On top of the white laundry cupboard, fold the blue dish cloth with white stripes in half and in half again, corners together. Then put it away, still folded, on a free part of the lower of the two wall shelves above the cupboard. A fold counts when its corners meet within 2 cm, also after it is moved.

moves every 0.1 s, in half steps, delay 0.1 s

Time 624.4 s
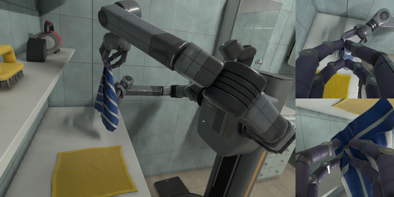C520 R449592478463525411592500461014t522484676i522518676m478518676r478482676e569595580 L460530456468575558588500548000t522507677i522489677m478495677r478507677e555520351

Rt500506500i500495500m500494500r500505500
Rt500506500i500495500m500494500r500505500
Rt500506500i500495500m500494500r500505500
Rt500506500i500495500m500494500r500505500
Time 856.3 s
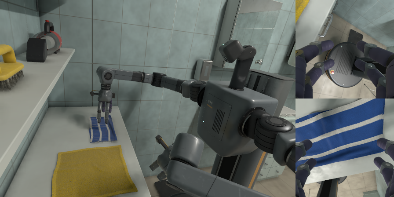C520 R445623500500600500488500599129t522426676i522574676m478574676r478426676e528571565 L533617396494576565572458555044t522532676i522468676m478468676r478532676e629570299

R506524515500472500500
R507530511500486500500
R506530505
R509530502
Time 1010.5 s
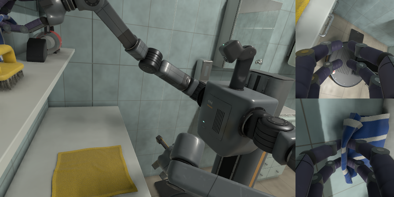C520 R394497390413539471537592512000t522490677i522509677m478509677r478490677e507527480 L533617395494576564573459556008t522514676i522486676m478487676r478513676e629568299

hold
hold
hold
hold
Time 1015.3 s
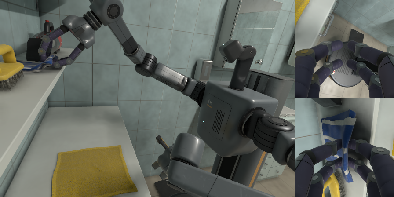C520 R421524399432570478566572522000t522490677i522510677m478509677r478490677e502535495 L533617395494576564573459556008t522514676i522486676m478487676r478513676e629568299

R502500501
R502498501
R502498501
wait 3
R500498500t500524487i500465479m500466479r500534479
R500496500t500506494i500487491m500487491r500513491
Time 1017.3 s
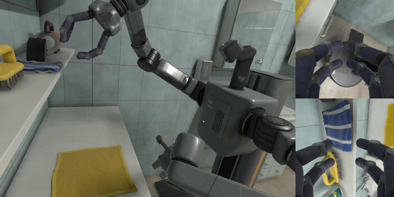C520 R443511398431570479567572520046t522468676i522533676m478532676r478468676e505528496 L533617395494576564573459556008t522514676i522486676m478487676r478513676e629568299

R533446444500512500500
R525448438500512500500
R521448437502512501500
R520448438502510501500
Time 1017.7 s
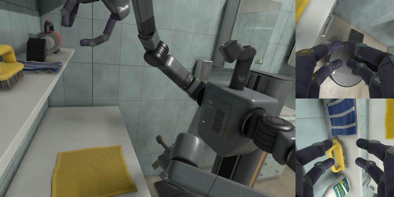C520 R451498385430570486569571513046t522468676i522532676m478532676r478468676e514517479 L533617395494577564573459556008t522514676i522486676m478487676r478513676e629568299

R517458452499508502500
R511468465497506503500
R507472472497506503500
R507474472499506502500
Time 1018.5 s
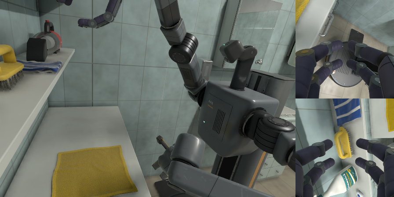C520 R456486371429570493570571508046t522468676i522532676m478532676r478468676e541506451 L534617395494576564573459555008t522514676i522486676m478487676r478513676e629568299

hold
R501498498
R506498499
R503498518499498502500
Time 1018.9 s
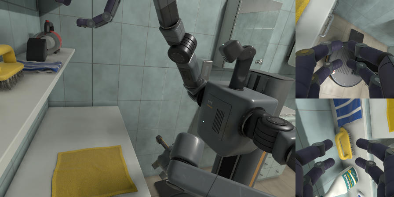C520 R456486372429570492569572508046t522468676i522532676m478532676r478468676e540506451 L533617395494576564573459556008t522514676i522486676m478487676r478513676e629568299

R498502540499496502500
R496506551498494499500
R502506548500494497500e458500569
R506504552501492498500e462498577
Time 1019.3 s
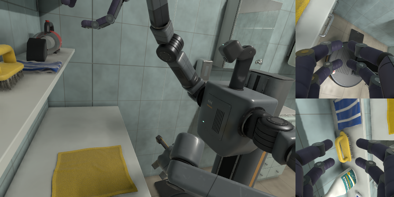C520 R455487380429569489569572509046t522468676i522532676m478532676r478468676e528507464 L533617395494577564572459556008t522514676i522486676m478487676r478513676e629568299

R510506573501488498500
R506510596500486497500
R502510608500486497500
R502508608500486497500
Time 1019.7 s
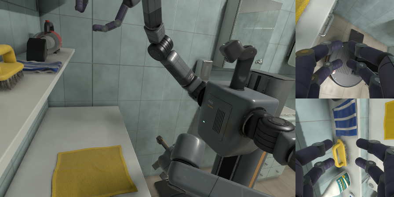C520 R457488393429569484567572515046t522468676i522532676m478532676r478468676e518510485 L534617395494576564573459556008t522514676i522486676m478487676r478513676e629568299

R508506600501486498500
R509506577501488498500
R504502539
R500500510
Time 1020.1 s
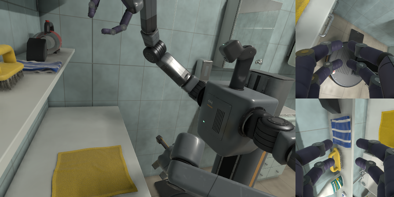C520 R458490415431569477565573522046t522468676i522532676m478532676r478468676e512516507 L533617395494576564573459556008t522514676i522486676m478487676r478513676e629568299

hold
hold
hold
hold
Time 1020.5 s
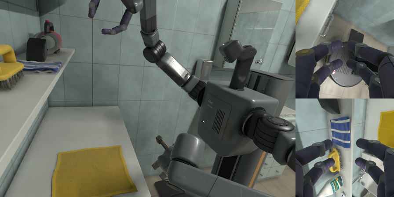C520 R458490415432569477566572522046t522468676i522532676m478532676r478468676e512517508 L533617395494576564573459556008t522514676i522486676m478487676r478513676e629568299

R498498506
hold
hold
hold
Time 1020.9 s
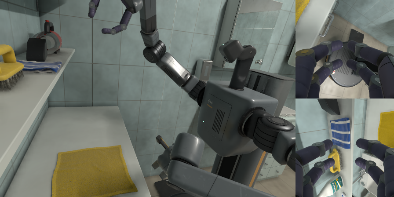C520 R458490416432570477566572522046t522468676i522532676m478532676r478468676e512517508 L533617395494576564573459556008t522514676i522486676m478487676r478513676e629568299

hold
hold
hold
hold
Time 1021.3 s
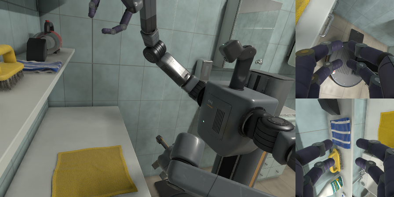C520 R458490416432570477566572522046t522468676i522532676m478532676r478468676e512517508 L533617395494576564573459556008t522514676i522486676m478487676r478513676e629568299

hold
hold
hold
hold
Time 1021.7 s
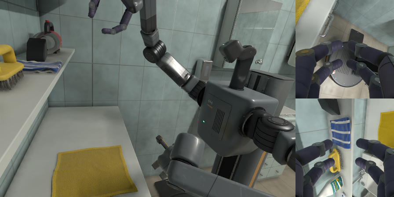C520 R458490416432570477566572522046t522468676i522532676m478532676r478468676e512517508 L533617395494576564573459556008t522514676i522486676m478487676r478513676e629568299

done
